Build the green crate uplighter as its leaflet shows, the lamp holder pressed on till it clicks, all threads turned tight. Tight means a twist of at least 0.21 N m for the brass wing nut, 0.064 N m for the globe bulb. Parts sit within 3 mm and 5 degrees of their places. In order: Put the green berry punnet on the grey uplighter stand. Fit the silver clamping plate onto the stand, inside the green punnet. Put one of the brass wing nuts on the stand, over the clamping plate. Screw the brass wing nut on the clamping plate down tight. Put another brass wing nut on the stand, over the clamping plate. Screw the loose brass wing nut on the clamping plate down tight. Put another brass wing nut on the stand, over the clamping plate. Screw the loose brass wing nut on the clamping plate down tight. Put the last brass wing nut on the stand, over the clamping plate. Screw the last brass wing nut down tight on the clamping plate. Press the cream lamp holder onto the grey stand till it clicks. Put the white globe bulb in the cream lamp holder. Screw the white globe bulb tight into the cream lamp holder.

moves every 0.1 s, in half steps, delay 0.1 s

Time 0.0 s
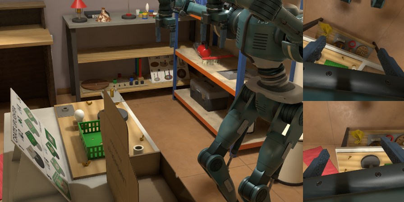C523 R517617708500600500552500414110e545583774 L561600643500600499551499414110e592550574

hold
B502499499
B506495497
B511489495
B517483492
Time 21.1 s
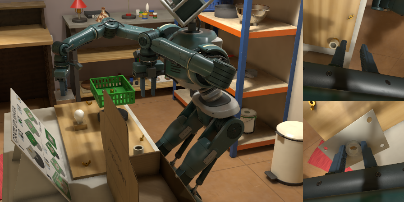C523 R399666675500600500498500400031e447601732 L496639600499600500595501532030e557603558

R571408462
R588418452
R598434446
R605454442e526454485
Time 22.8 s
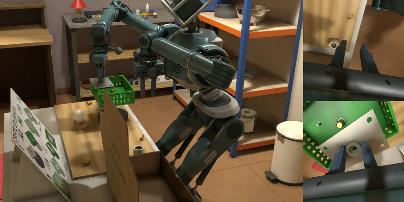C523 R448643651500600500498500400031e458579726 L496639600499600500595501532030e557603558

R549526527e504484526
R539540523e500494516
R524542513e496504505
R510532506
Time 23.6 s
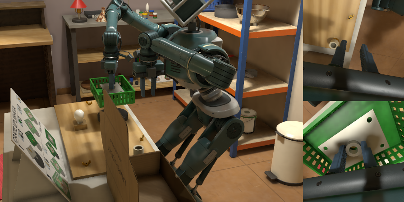C523 R457653657499600500498500400031e458579729 L496639600499600500595501532030e557603558

hold
R500500500
R500502500
R500504500
R503504501
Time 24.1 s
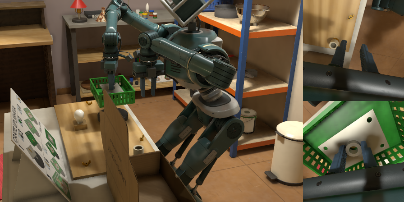C523 R457653657499600500498500400031e458579729 L496639600499600500595501532030e557603558

R503506501
R500508500
R500508500
R500508500
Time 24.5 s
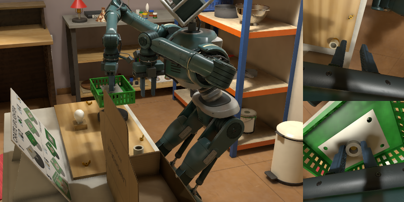C523 R457655657499600500498500400031e457580729 L496639600499600500595501532030e557603558

R500508500
R500510500
R500510500
R500508500
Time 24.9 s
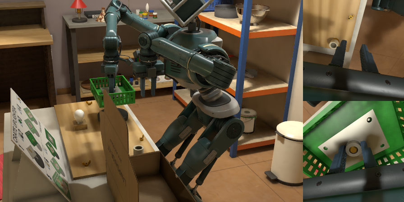C523 R457658657499600500498500400031e457581729 L496639600499600500595501532030e557603558

R500508500
R500510500
R500510500
R500508500
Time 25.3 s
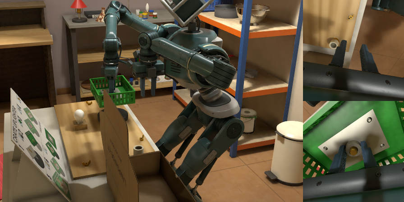C523 R457660657499600500498500400031e456582728 L496639600499600500595501532030e557603558

R500508500
R500510500
R500510500
R500510500
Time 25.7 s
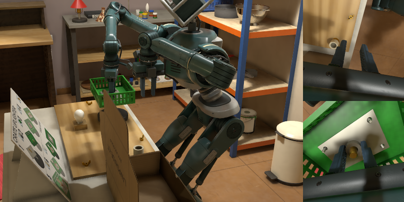C523 R457662657499600500498500400031e456583728 L496639600499600500595501532030e557603558

R500498500
R500498500500500500500
hold
hold
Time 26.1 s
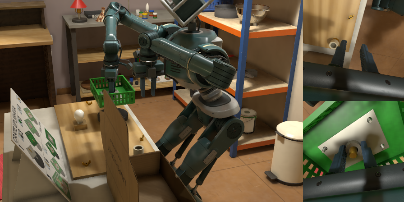C523 R457662657499600500498500400031e456583728 L496639600499600500595501532030e557603558

hold
hold
R500500500500500500515
hold
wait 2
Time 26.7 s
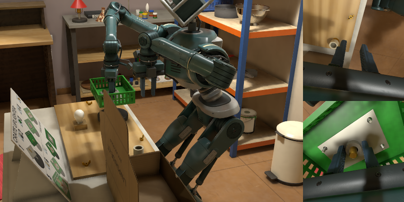C523 R457662657499600500498500400040e456583728 L496639600499600500595501532030e557603558

hold
hold
R501490502
R498478504500504500500
R491456512500516500500
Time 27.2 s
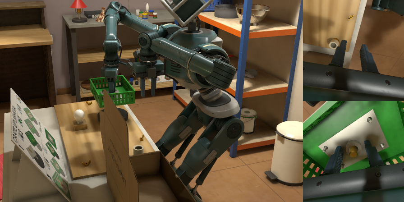C523 R457660657499600500498500400046e456583728 L496639600499600500595501532030e557603558

R481438523500532500500
R467422538500552500500
R455416553500572500497e525458553
R446426565499586498500e528460558
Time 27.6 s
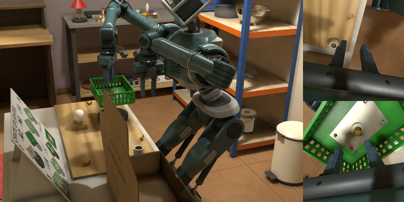C523 R452646663499600500469500405046e458577734 L496639600499600500595501532030e557603558

R443446569499592498500e524470556
R442480570500592500500e515484549
R443514569500592500500e507494543
R442546570500592500500e490520546
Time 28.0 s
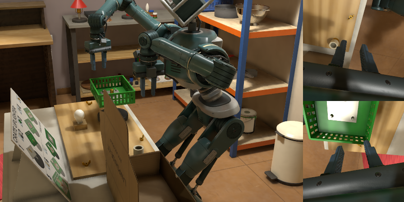C523 R440638677500600500416500446043e463571746 L496639600499600500595501532030e557603558

R442570567500590500500e470552551
R446586562500584500500e463568550
R453592554501574502500e466568544
R469592537501552502500e473560528
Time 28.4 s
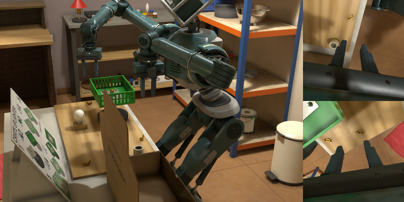C523 R428653691501600500400501507043e458580757 L496639600499600500595501532030e557603558

R481594523501532502500e475558517
R490588511500516500500e477556509
R498580504e480546498
R500562500
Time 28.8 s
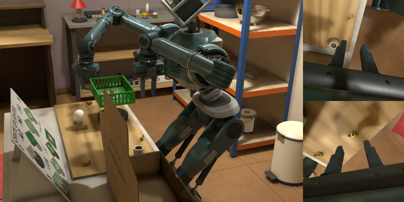C523 R424673695501600500404501529043e452593761 L496639600499600500595501532030e557603558

R500542500
R500522500
hold
hold
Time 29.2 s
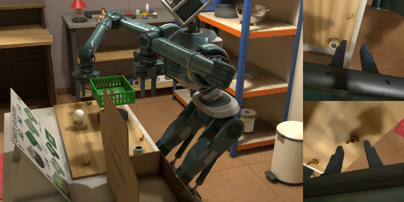C523 R424680695501600500404501528043e450598760 L496639600499600500595501532030e557603558

hold
R501508497
R502518496501498502500
R501532497
R500540500e492526498
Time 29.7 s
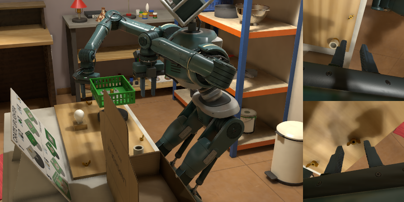C523 R424683695500600501404500528043e450598759 L496639600499600500595501532030e557603558

R500534500e492530502
R500520500e496524509
hold
hold
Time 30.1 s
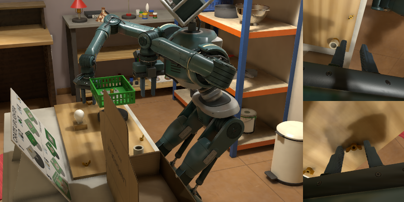C523 R424689695500600500404500528043e448604759 L496639600499600500595501532030e557603558

hold
R500500500500500500479
hold
hold
hold
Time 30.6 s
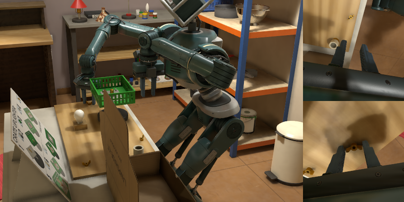C523 R424689695500600500404500528033e448604759 L496639600499600500595501532030e557603558

hold
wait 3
R500490500
R500478500
R500456500
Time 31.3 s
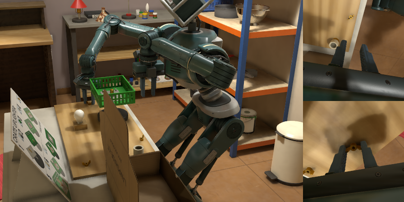C523 R424689695500600501404500528031e448604759 L496639600499600500595501532030e557603558

R502438499
R502420496500494500500
R505412492499486498500
R508408486499468498500
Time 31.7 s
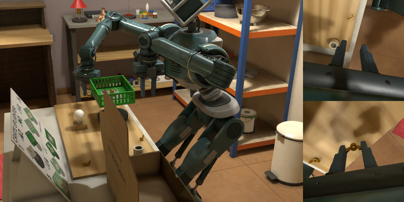C523 R425676695500600500403500526031e450599761 L496639600499600500595501532030e557603558

R514408477500450500500e511464491
R523408468502430499500e509462480
R526406461502416499500e508466474
R526408459502408499500
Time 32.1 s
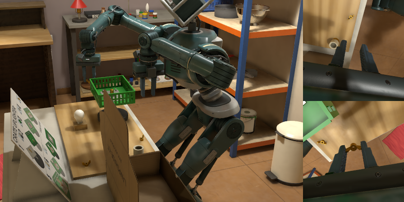C523 R428656690500600500400500490031e453591760 L496639600499600500595501532030e557603558

R528410458500406500500
R528418458500408500500
R528432458500406500500
R528468458500406500500e497494464
